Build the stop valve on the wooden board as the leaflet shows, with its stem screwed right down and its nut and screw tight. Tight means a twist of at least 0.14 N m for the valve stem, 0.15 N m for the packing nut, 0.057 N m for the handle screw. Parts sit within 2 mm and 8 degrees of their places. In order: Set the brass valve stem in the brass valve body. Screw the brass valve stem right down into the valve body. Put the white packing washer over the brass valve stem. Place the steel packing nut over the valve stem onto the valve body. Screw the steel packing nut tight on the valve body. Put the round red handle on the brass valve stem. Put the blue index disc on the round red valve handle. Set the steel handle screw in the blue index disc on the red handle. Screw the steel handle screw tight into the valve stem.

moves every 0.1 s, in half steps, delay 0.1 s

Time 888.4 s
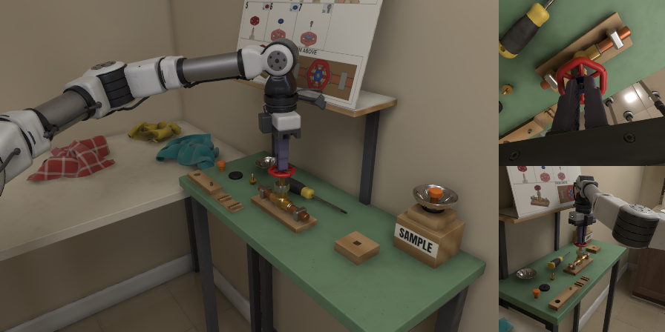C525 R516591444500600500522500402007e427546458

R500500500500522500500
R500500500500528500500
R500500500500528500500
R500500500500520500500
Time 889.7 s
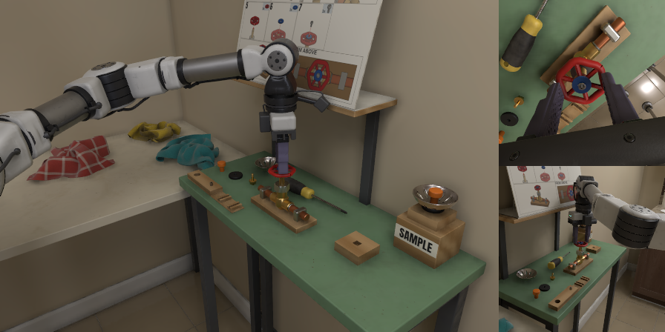C525 R516591444500600500501500400047e427546458

hold
hold
hold
R500496500
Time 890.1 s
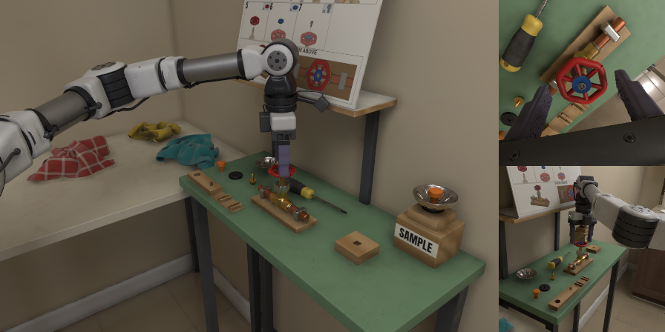C525 R516591444500600500501500400072e427546458

R498478499
R495456496500496500500
R475440484500482500500
R453434470500466500500
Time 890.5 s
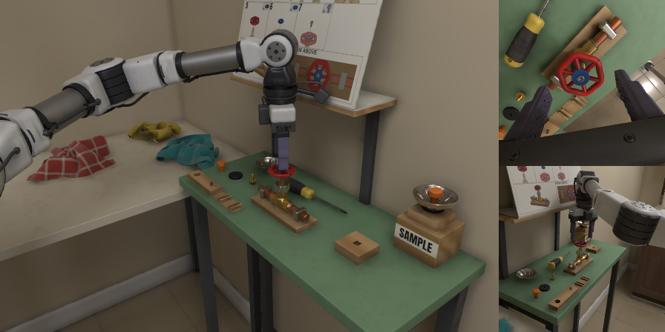C525 R515585444500600500504500400072e427544458

R432440457500454500500e444446508
R424452451499448502500e439438504
R426464452499448502500
R437470458499454502500
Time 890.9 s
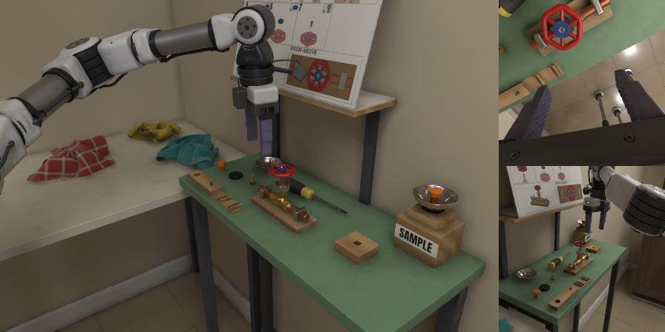C525 R502574435500600501535500406072e418534459

R453480470499466502500
R468486479499476502500
R484494488
hold
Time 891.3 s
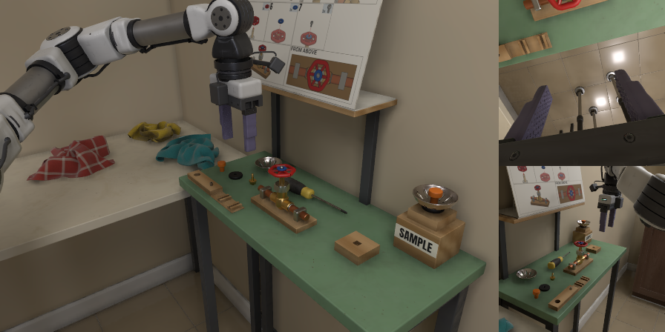C525 R493570429500600501555500416072e410528459

hold
R500500500
hold
hold
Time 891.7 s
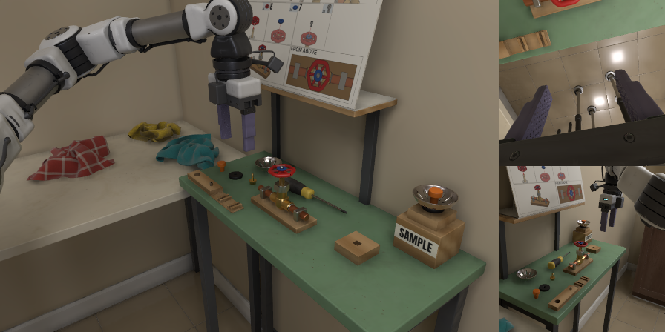C525 R493570429500600500555500416072e409528459

hold
hold
hold
hold
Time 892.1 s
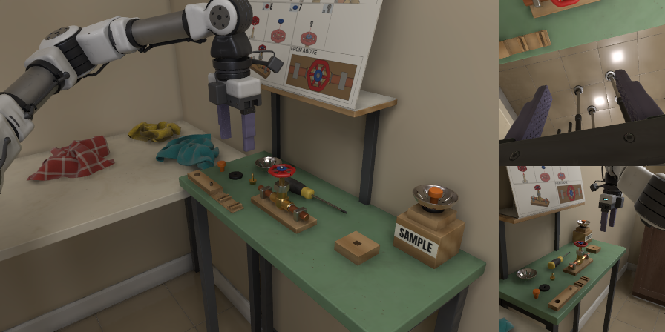C525 R493570429500600500555500416072e409528459

done
